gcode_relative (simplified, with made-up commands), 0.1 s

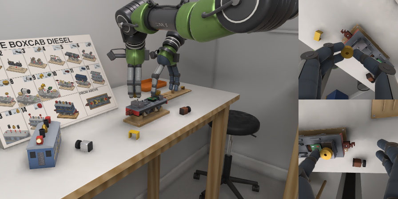R 554 -94 84, 1 11 -99, -2 -99 -11, 108, tips 0 -64 146, 12 61 147, -12 61 147. L 547 78 110, -3 4 -100, 59 -81 -5, 14, tips 0 16 145, 12 -16 146, -12 -14 145. Base. Camera 26 689 351, 58 -76 -31, -79 -61 2

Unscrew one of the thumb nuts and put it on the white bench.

T1 G91 G1 X0.0 Y2.1 Z7.9 A-0.6 B0.0 C-3.0 S103.9
T1 M100 (index) 0.0 -2.5 -0.1
T1 M100 (middle) 0.0 -2.5 -0.1
T2 G91 G1 X-8.8 Y17.3 Z-7.0 A-0.2 B-0.2 C-8.9 S0.0
T2 M100 (thumb) 0.0 1.7 0.6
T2 M100 (index) 0.0 -0.9 -0.2
